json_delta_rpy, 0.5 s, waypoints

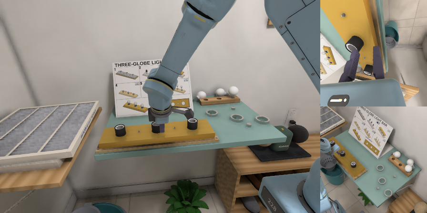R 452 -293 98, 0 -31 -95, -1 95 -31, 31. Camera 477 218 432, -4 -90 -43, -100 7 -6

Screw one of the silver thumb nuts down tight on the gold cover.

{"arm": {"position": {"x": -17.7, "y": -9.1, "z": 16.0}, "rotation": {"roll": 18.5, "pitch": -0.2, "yaw": 0.1}}}
